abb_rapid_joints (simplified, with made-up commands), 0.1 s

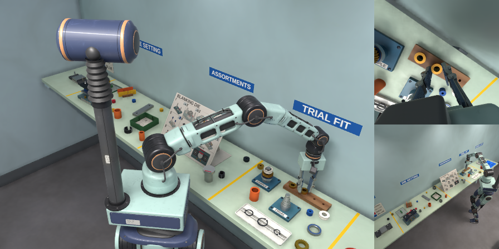R joints 68 65 -1 58 1 56 -77, 271 -608 49, 1 0 -100, 13 -99 0, 32. Torso joints 420. Base. Camera -893 -207 1089, 84 10 -53, 11 -99 0
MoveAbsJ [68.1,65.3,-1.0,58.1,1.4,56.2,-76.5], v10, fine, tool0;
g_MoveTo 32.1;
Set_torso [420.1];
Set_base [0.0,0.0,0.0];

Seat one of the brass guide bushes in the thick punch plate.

MoveAbsJ [68.0,62.5,-1.0,59.0,1.4,58.2,-76.5], v150, fine, tool0;
g_MoveTo 0.0;
Set_base [0.1,0.0,0.0];
